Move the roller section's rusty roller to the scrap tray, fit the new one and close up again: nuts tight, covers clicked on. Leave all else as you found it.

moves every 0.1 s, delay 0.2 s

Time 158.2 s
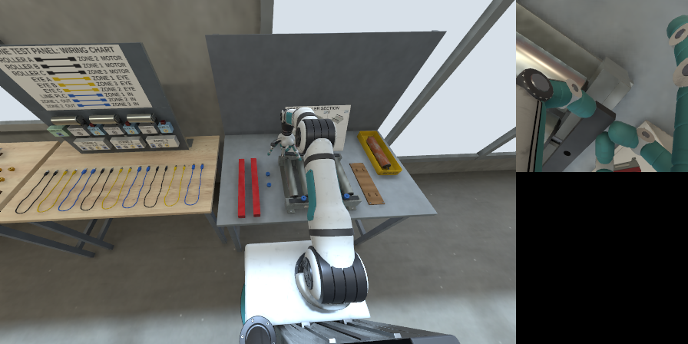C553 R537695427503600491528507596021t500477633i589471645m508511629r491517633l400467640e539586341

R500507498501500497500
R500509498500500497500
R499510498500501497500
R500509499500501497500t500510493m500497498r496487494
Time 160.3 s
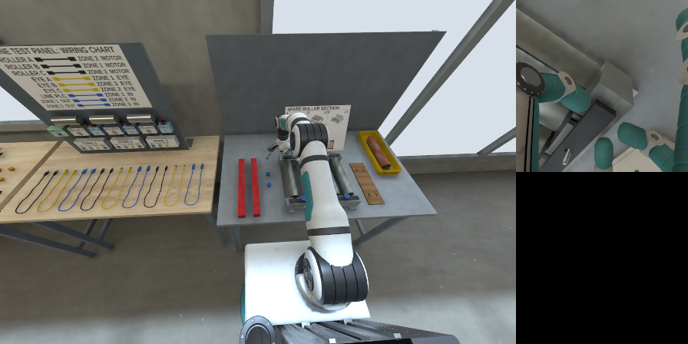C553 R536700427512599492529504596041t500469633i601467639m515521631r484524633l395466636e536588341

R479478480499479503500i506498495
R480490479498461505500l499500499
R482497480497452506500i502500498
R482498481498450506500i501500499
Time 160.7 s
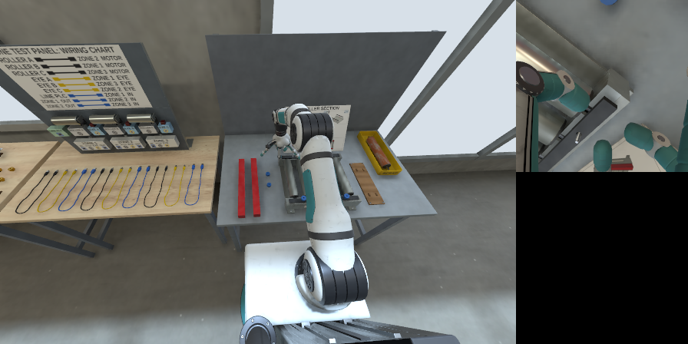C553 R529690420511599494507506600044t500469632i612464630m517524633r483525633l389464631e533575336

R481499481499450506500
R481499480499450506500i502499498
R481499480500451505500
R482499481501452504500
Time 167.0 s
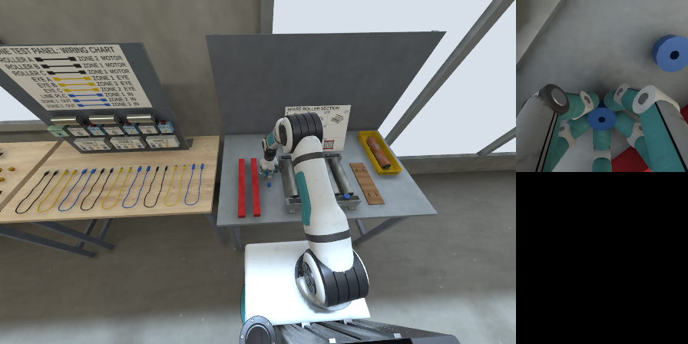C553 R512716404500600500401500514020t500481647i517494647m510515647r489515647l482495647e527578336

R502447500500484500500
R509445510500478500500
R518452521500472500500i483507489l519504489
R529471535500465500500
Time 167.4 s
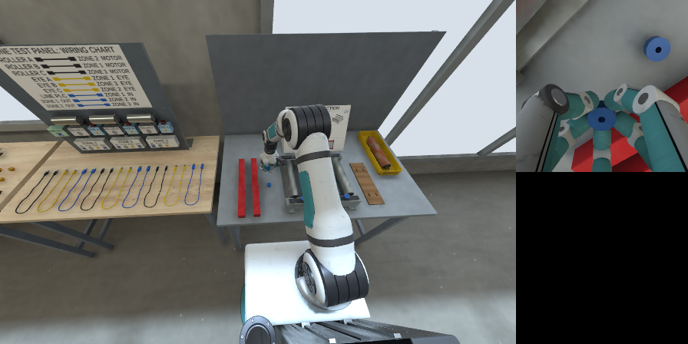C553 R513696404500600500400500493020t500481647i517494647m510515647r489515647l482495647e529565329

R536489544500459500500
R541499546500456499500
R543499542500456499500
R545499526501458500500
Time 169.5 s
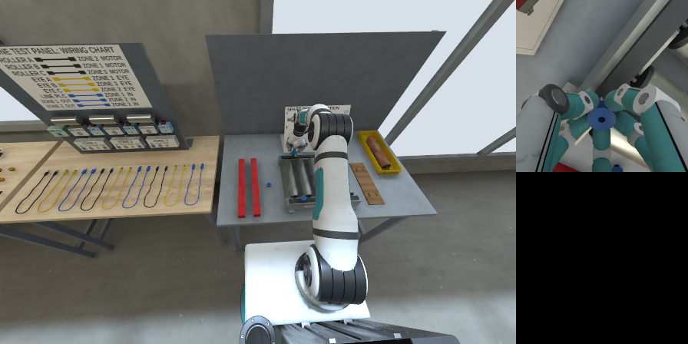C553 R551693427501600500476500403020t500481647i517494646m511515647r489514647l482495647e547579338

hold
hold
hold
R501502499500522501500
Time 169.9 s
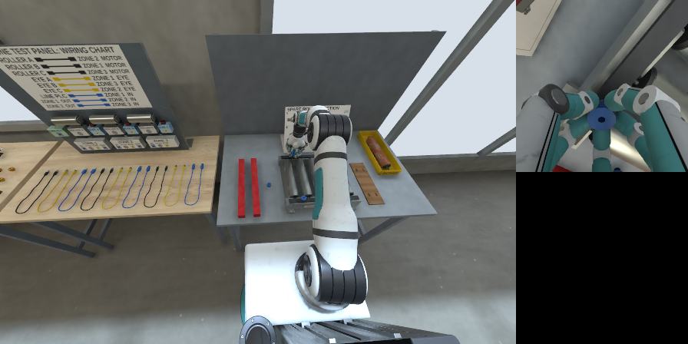C553 R551695427501600500476500403020t500481647i517494646m511515647r489514647l482495647e547580339

R501504499500545501500
R501503499500554500500
R501501499500554500500
R501501499500555500500
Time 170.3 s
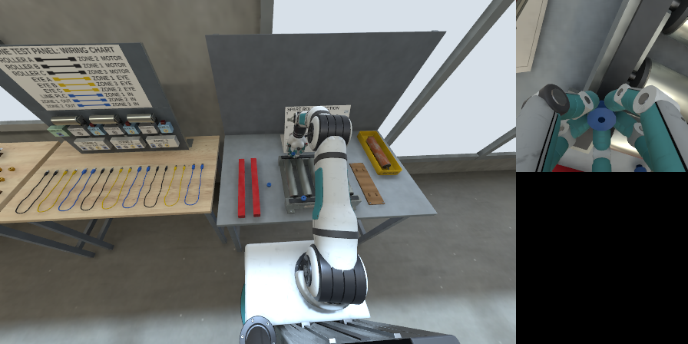C553 R551696427500600500439500421020t500482647i517494646m511515647r489515647l482495647e547581339

R501501499500555500500l519503489
R501501499500555500500
R501501499500554500500
R501501499500554500500
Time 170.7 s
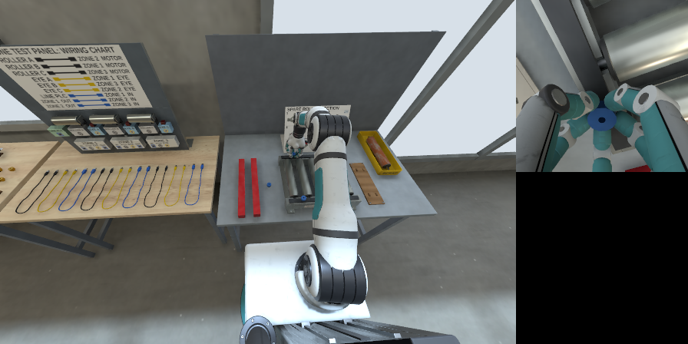C553 R551696427500600500402500479020t500482647i517494647m511515647r490515647l482495647e547581339

R501501499500555500500
R501501499500555500500
R501501499500555500500
R501501499500555500500
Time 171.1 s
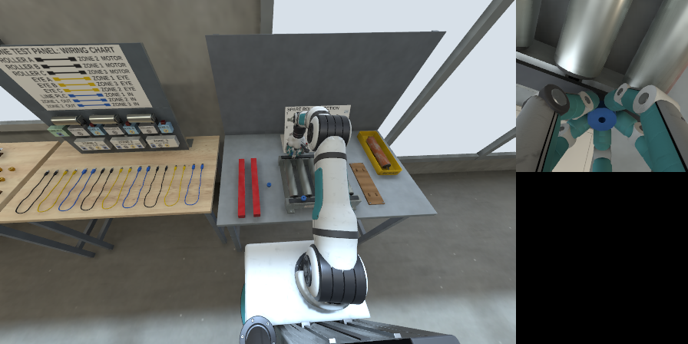C553 R551696427500600500417500556020t500482647i517494647m511515647r490515647l482495646e547581339

R501501499500554501500
R501501499500554501500i483508490r509483489l519503490
R501501499500555500500
R501501499500555500500
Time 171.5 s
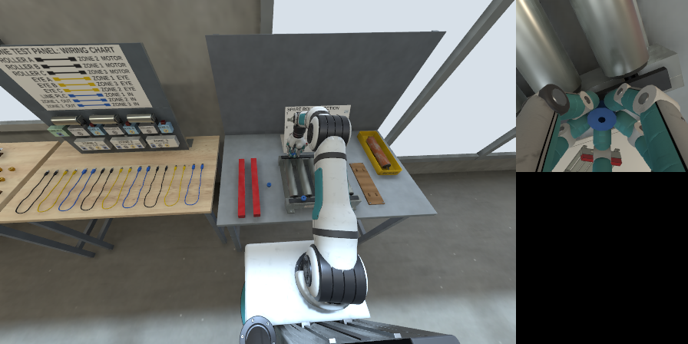C553 R551696427500600500482500598020t500481647i517494647m511514647r490515646l482495646e547581339

R501501499500555500500
R501500499500555500500
R500501499500554500500
R500501499501554500500
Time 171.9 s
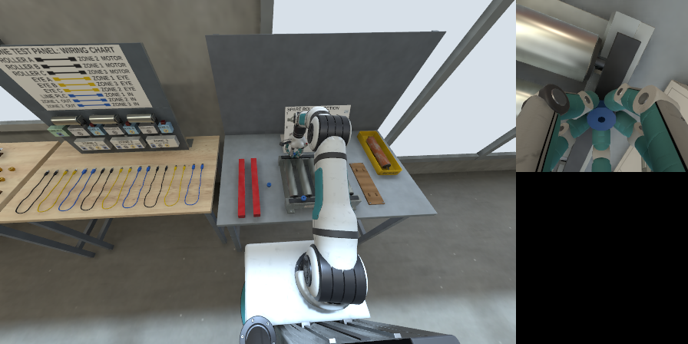C553 R552696427500600500567500575020t500481647i517494647m511514647r489514646l482494647e547581339

R500500499501555500500
R500500499500555500500t499515492i484508490m489483489r511485490
R500501499500554500500
R500501499500554500500
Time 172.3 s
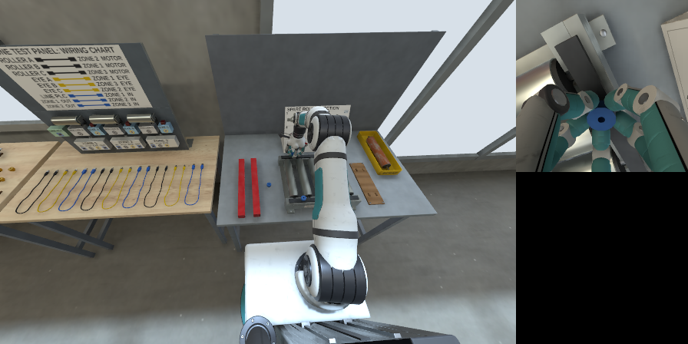C553 R551696427500600500599500514020t500481647i517494647m511514647r489514646l482494647e547581339

R501500499500555500500
R501501499500555500500
R501501499500555500500
R500500499501554500500
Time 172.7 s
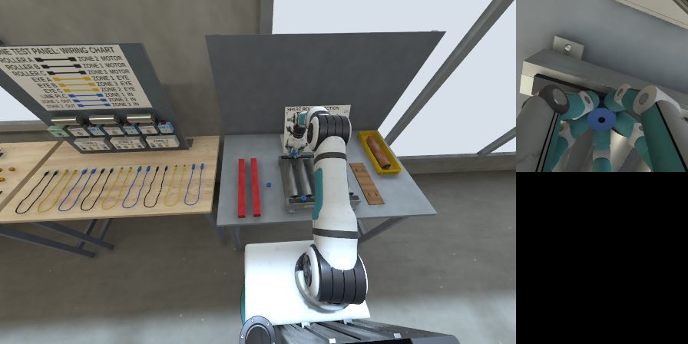C553 R551696427500600500579500439020t500481647i517494646m510515647r489514647l482494647e547581339

R500500499501541500500
R501500499500519500500
hold
R501500499500500500500
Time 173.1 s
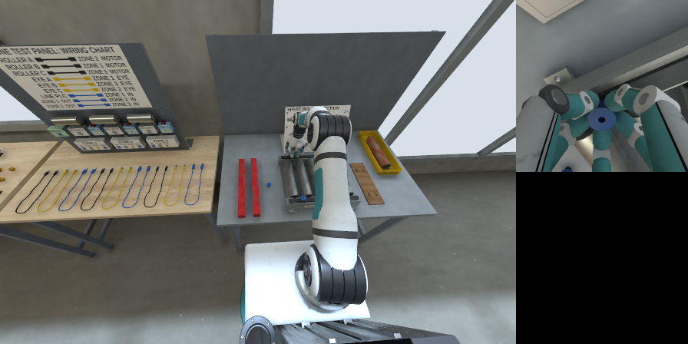C553 R551696427500600500518500402020t500482647i517494646m510515647r489514647l482494647e547581339

R501499499
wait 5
Rt499515491i484506490m490482488r511484489l519504489
hold
hold
Rt499510495i489504494m493488493r507489493l513503493
R501500500t500502499i497501499m498497499r502497499l503501499
Rt500499500i501500500m500501500r500501500l499500500
R501501499500497500500
R500501499500479500500t500499500i501500500m501500500r500500499
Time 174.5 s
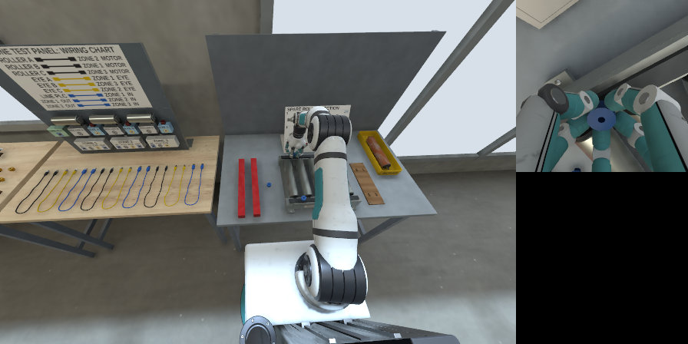C553 R552696427500600500514500401022t500481647i518494647m511516648r488515647l481494647e547581339

R500500499500460500500m501500500r500500499l500499500
R501500499500449500500t500496500i504499500m503502500r498503500l497499500
R501499499500446500500t500493500i507497500m505506499r497506500l494498500
R501499499500445500500t500495500m504505499
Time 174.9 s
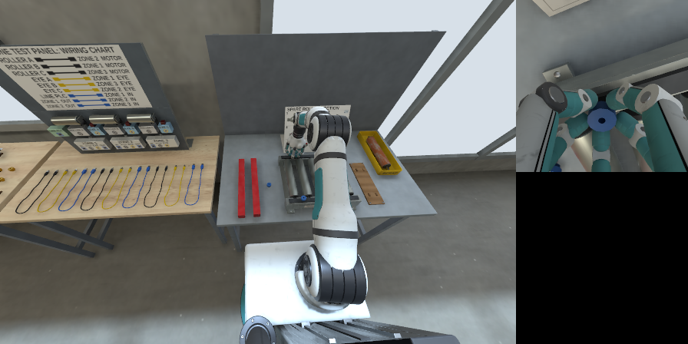C553 R551696427500600500551500414026t500479647i520494647m512517648r487516647l480493647e547581339

R500498499500445500500i503499500m502503500l497499500
R500499499500445500500r500501500
R500499499500446501500
R501499499500446501500m500499500
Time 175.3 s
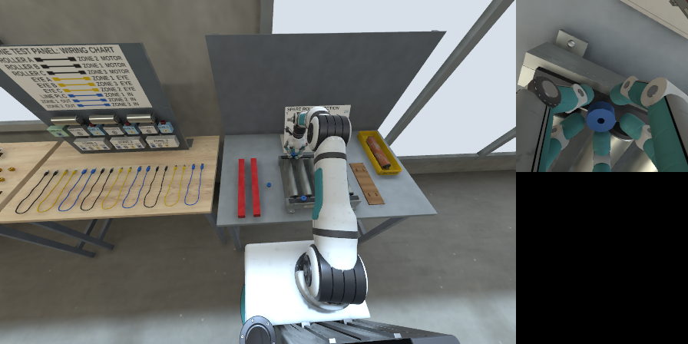C553 R551696427500600500597500477037t500473647i525492647m516522647r484521647l475492647e547581339

R501499499500446500500
R501499499501445500500
R500499499500445500500
R501498499500446500500
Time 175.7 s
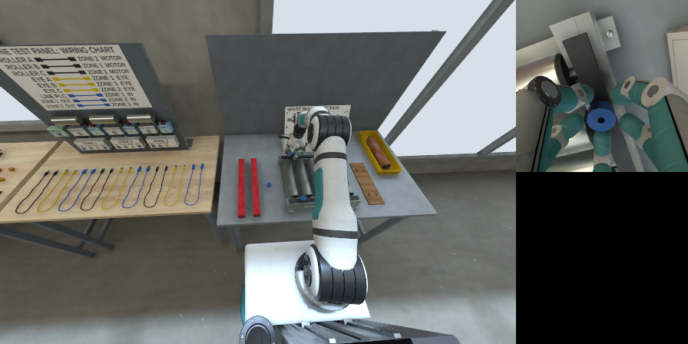C553 R551696427500600500589500545037t500473647i525492647m516521647r485521647l475492647e547581339

R500499499500446500500
R501499499500445500500
R500499499500445500500
R500498499500446500500
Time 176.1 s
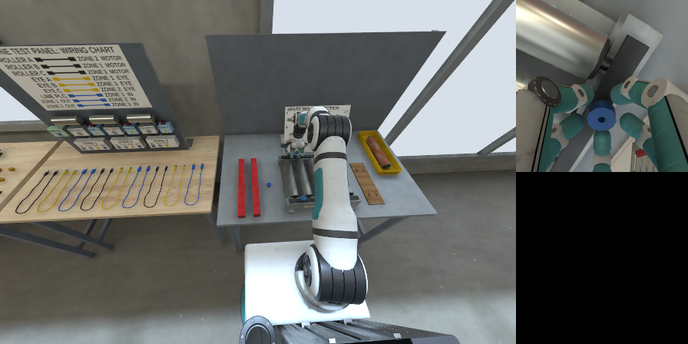C553 R551696427500600500530500595037t500473647i525492647m516521647r485521647l475492647e547581339

R500498499500446500500
R501499499501445500500
R501499499501445500500
R501499498500446500500
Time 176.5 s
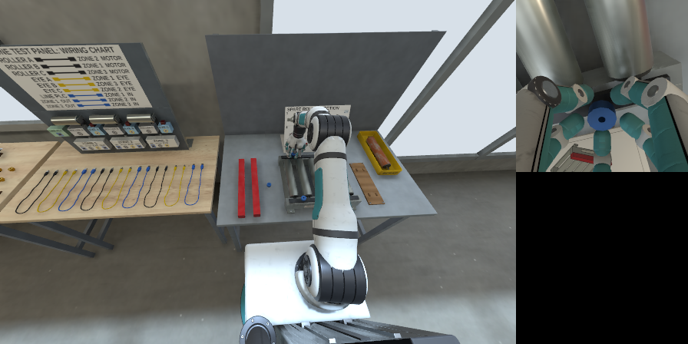C553 R551696427500600500443500582037t500473647i525492647m516521647r485521647l475492647e547581339

R500499499500446500500
R500499499500445500500
R501499499500445500500
R501499499500446500500
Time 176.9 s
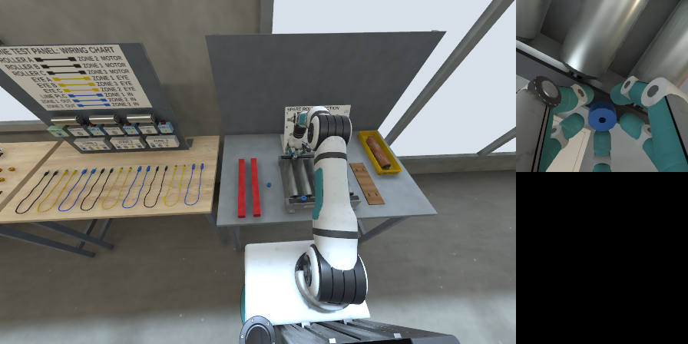C553 R551696427500600500404500527037t500473647i525492647m516521647r485521647l475492647e547581339

R501499499501446500500
R500498499501445500500
R500498499500445500500
R500499499500445500500
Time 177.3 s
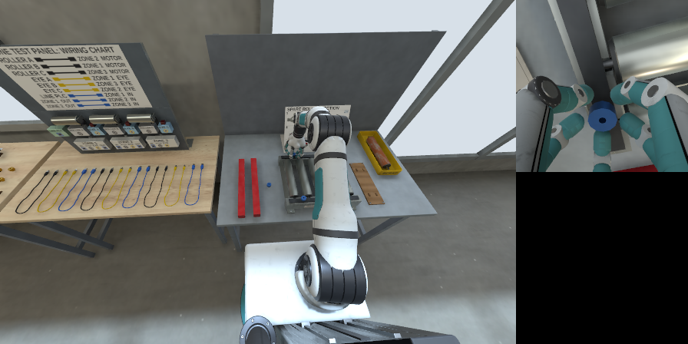C553 R551696427500600500414500449037t500473647i525492647m516521647r485521647l475492647e547581339

R501500499501458500500
R501499499501479500500
hold
hold
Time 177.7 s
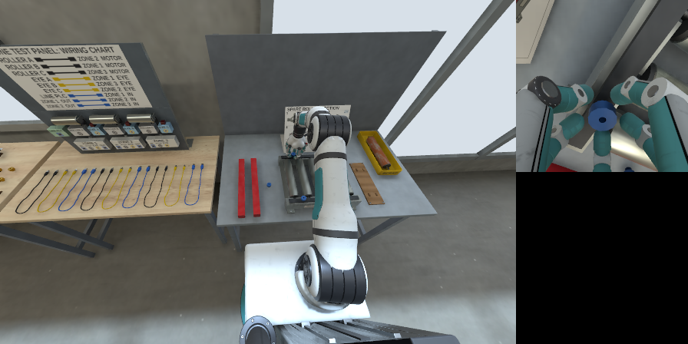C553 R551696427500600500474500403037t500473647i525492647m516521647r485521647l475492647e547581339

Rt500503500i498501500m498498500r501498500l503501500
R501499499500504500500t500506500i495502500m496495500r503495500l506502500
R501499499500522500500t500509500i492503500m494493500r505493500l509503500
R500499499500542500500t500506499i490503499m496495499r503495499l506502499
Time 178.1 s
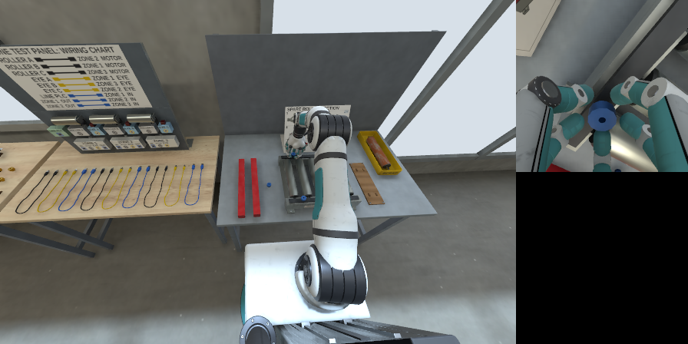C553 R551696427500600500475500403034t500475647i525492647m515520647r485520647l476492647e547581339

R500499499500553500500t500506499i494502499r504495499l507502499
R500499499500555500500t500503499i497501499m497496498r502497499l505501498
R500499499500555500500t500508496i491503495m492491494r506491495l511503494
R500499499500555500500t500512493i484505490m488485489r509485490l517505489
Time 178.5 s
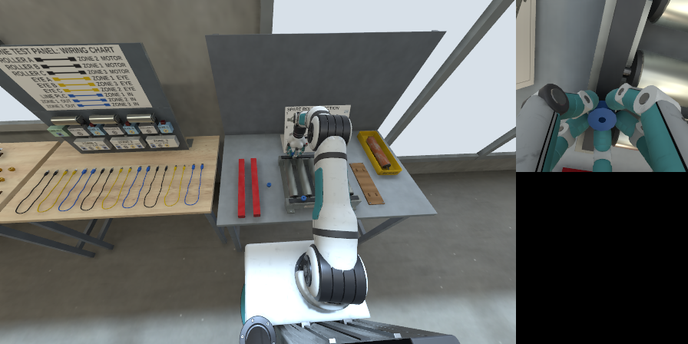C553 R551696427500600500431500427024t500481647i519494647m512516648r488517647l481494648e547581339

R500499499500555501500t500514492i481506488m486483488r510483488l520506488
R500499499500554501500i482506489m487484489l519506489
R501498499500554500500r509484490
R500498499500555500500
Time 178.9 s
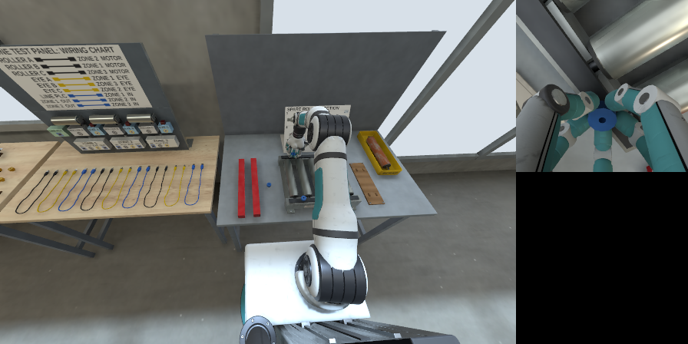C553 R551696427500600500400500499021t500482647i518494646m512515647r490516646l483494647e547581339

R500498499500555500500
R501498499500555500500
R501498499500555500500
R501498499500555500500
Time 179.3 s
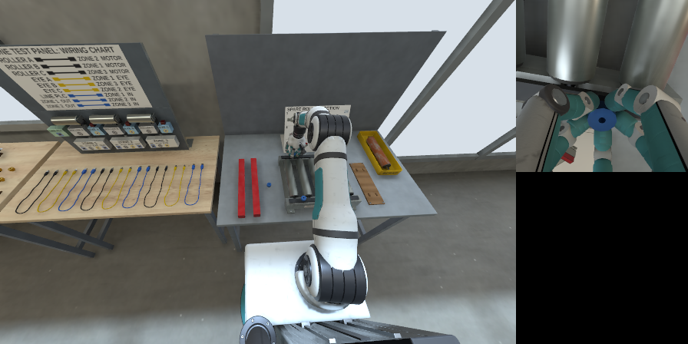C553 R551696427500600500430500571021t500482647i518494646m511515647r490516646l483494647e547581339

R501498499500555501500
R501498499500554501500
R501498499500554500500
R501498499500555500500
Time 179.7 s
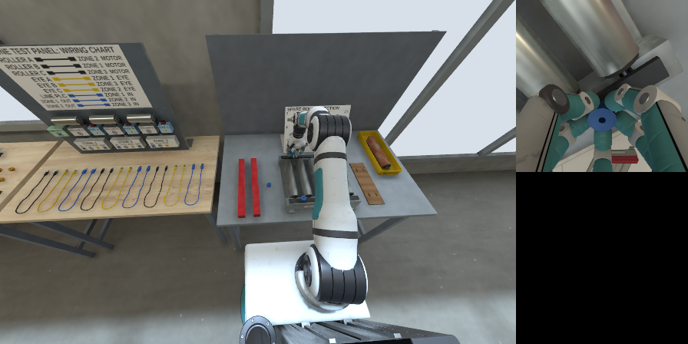C553 R551696427500600500503500600021t500482647i518494646m511515647r490516646l483494647e547581339

R501498499500555500500
R501498499500555500500
R501498499500555500500
R501498499500555500500
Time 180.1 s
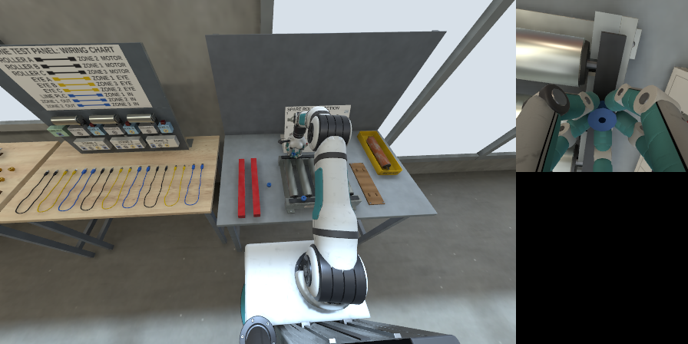C553 R551696427500600500580500560021t500482647i518494646m511515647r490516646l483494647e547581339

R501498499500555500500
R501498499500554500500
R501498499500554500500
R501498499500555500500i482507489m487485489r508484490l518507489
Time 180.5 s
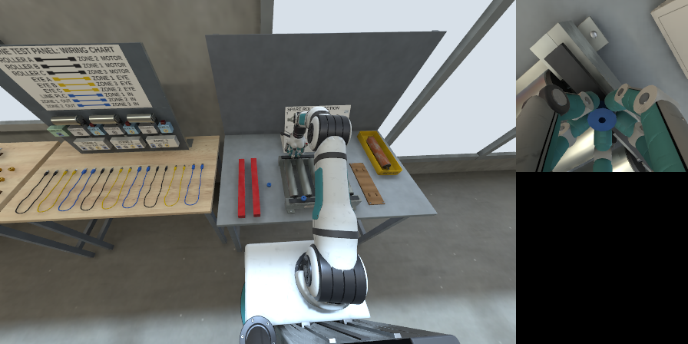C553 R551696427500600500600500493021t500482647i518494646m511514647r490516646l483494647e547581339

R501498499500555500500
R501498499500555499500
R501498498500554499500
R501498498500541500500
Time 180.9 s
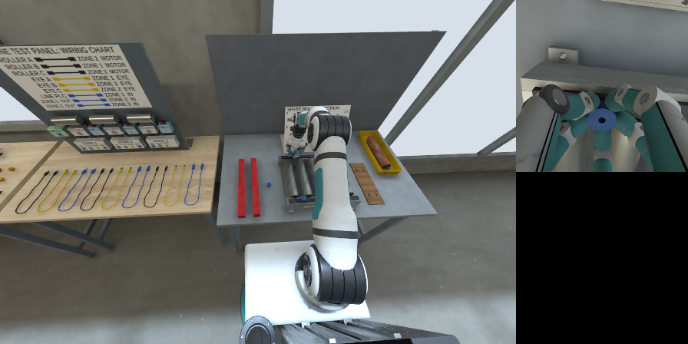C553 R551696427500600500557500418021t500482647i518495646m511515647r489515646l482494647e547581339

R501498498500520500500
hold
hold
Rt500513493i483505490m489485490r508485491l518507490
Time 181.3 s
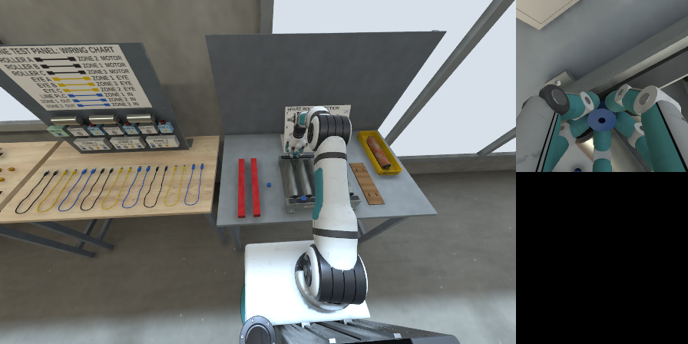C553 R551696427500600500512500401021t500482647i518495646m511515647r489515646l482494647e547581339

Rt500506497i492503496m494493496r504492496l509504496
Rt500499500i500501500m499500500r501500500l501500500
Ri501500500m500501500r500501500l500500499
R500499499500496500500l500500499
R500499499500478500500t500500499i500500499m500501499r499500499l500500499
R500499499500459500500t500499499i501500499m501501499r499501499l499500499
R501499499500449500500t500495499i505498499m504504499r497504499l495499499
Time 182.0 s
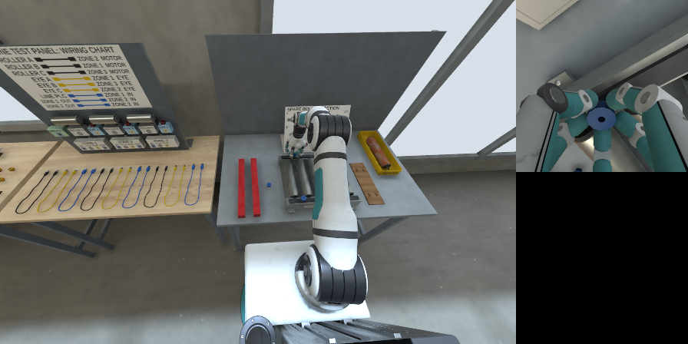C553 R551696427500600500518500402025t500480647i520494647m512516647r488517647l481493647e547581339

R501499499500446500500t500493500i506498500m505505500r497505500l494499500
R501499499500445501500t500495500i504498500m503504500l495499500
R500499499500445501500t500498500r499501500l498500500
R500499499500446500500
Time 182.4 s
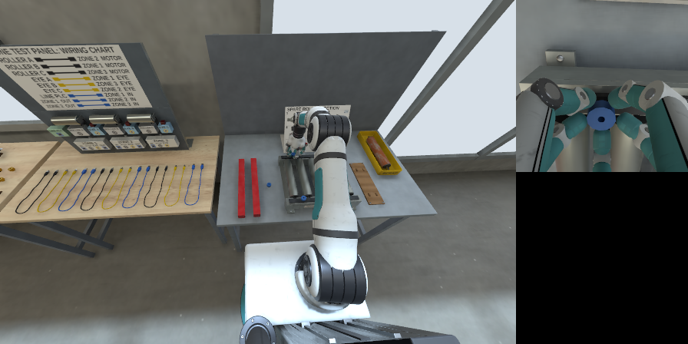C553 R551696427500600500580500440035t500474646i524493646m515520647r485520646l476492647e547581339

R500499499501446500500t500501500
R501499499501445500500
R501499499500445500500
R501499499500445500500
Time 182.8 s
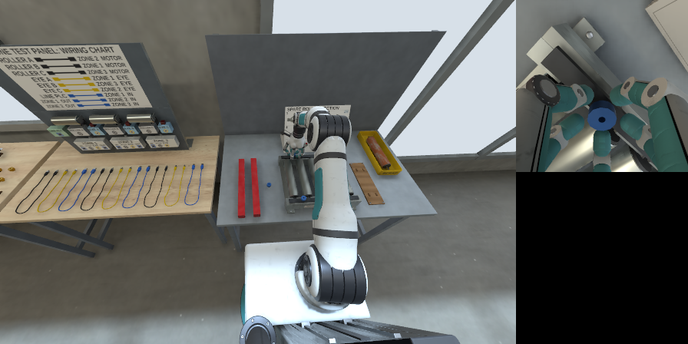C553 R551696427500600500600500506037t500474646i525492646m516521647r485521646l475492647e547581339

R500499499500445500500
R501499499500446500500
R500499499500446500500
R501499499500445500500
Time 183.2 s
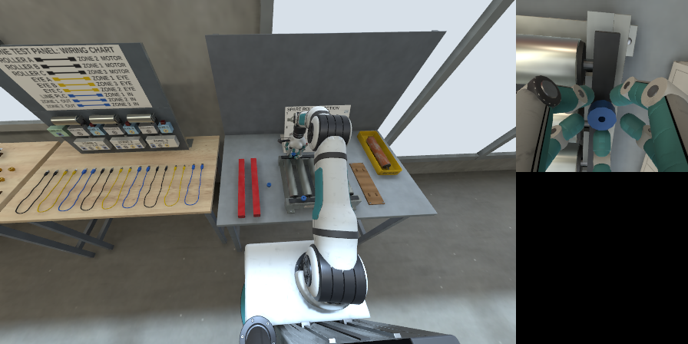C553 R551696427500600500564500576036t500474646i525492646m516522647r485521646l475492647e547581339

R500499499500445500500
R501499499500445500500
R500499499500445500500
R501499499500446500500
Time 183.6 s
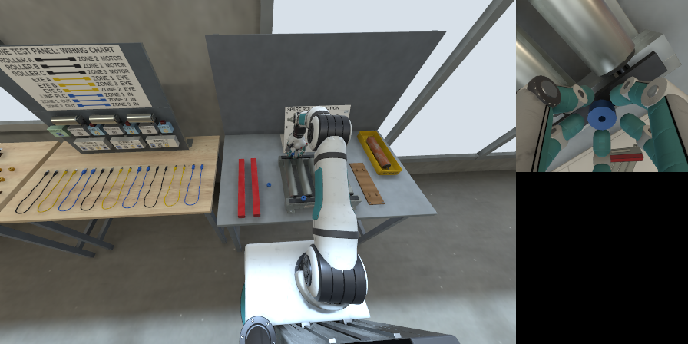C553 R551696427500600500490500599036t500474646i525492646m516522647r485521646l475492647e547581339

R500499499500446500500
R501499499501445500500
R500499499501445500500
R501499498500445500500
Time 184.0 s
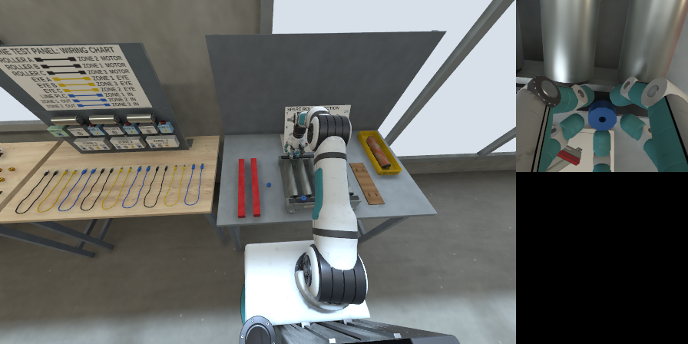C553 R551696427500600500416500554036t500474646i525492646m516522647r485521646l475492647e547581339

R500499498500445500500
R501499499500446500500
R501498499501446500500
R501499499501445500500
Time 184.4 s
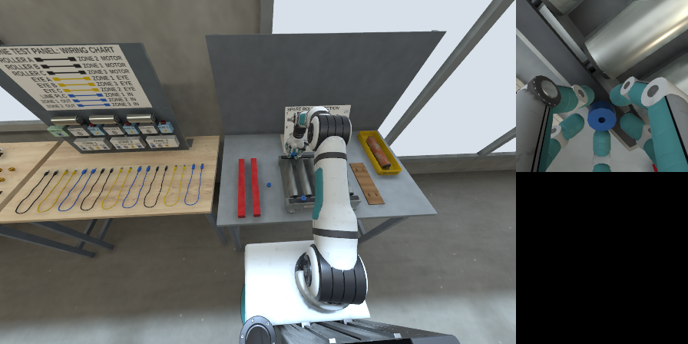C553 R551696427500600500403500476036t500474646i525492646m516522647r485521646l475492647e547581339

R500499499500445500500
R500499499500445499500
R500499499500457500500
R501499499500479500500
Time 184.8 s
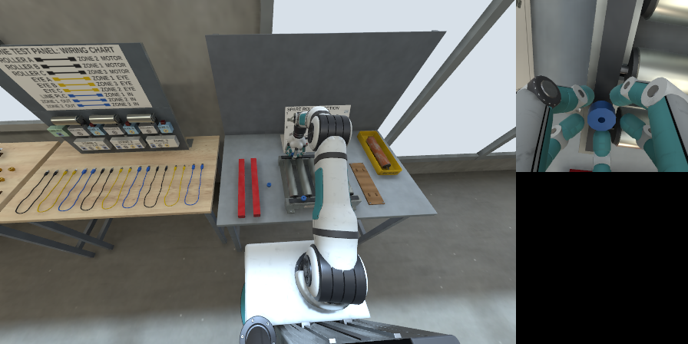C553 R551696427500600500441500419036t500474646i525492646m516522647r485521646l475492647e547581339

R501499499
hold
hold
hold
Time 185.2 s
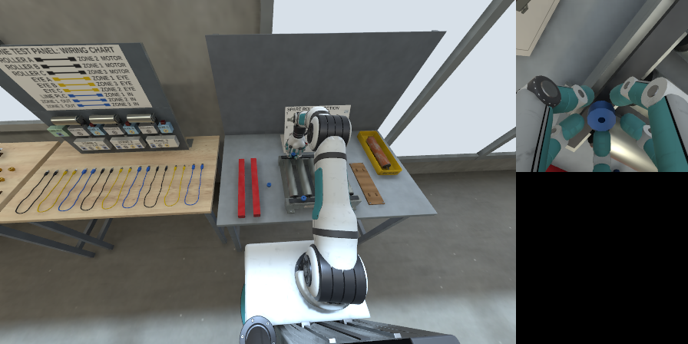C553 R551696427500600500476500403036t500474646i525492646m516522647r485521646l475492647e547581339

Rt500501500m499499500l502500500
R501499499500504500500t500505500i496501500m497496500r502497500l505501500
R501499499500522500500t500508500i493502500m495493500r504494500l508502500
R501499499501542500500t500510500i490503500m494491500r506492500l510503500
R500499499501552500500t500504500i496501500m497496500r504495500l505502500
